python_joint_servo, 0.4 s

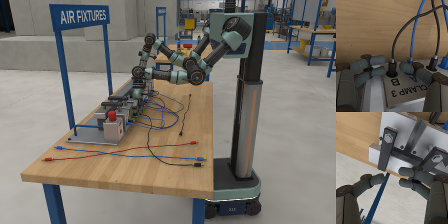R joints 31 -9 99 -24 -109 -107, 599 -248 181, 32 -24 -92, -9 96 -28, 23, tips 0 -21 130, 12 19 131, -12 20 131. L joints 37 -4 63 -17 -96 -104, 620 258 35, 6 24 -97, 24 94 24, 23, tips 0 21 129, 12 -19 131, -12 -19 131. Torso joints 741. Base. Camera 571 1624 584, -8 -93 -37, -100 9 -1
right.servo_j([0.535, -0.151, 1.722, -0.411, -1.901, -1.859])
right.gripper.move(0.023)
right.move_thumb(0.000, -0.021, 0.130)
right.move_index(0.012, 0.019, 0.131)
right.move_middle(-0.012, 0.020, 0.131)
left.servo_j([0.646, -0.071, 1.093, -0.299, -1.677, -1.821])
left.gripper.move(0.023)
left.move_thumb(0.000, 0.021, 0.129)
left.move_index(0.012, -0.019, 0.131)
left.move_middle(-0.012, -0.019, 0.131)
torso.move(0.741)
base.move(0.000, 0.000, 0.000)

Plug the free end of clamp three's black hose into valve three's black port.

left.servo_j([0.652, -0.073, 1.087, -0.300, -1.678, -1.820])
left.move_index(0.012, -0.020, 0.131)
left.move_middle(-0.012, -0.020, 0.131)
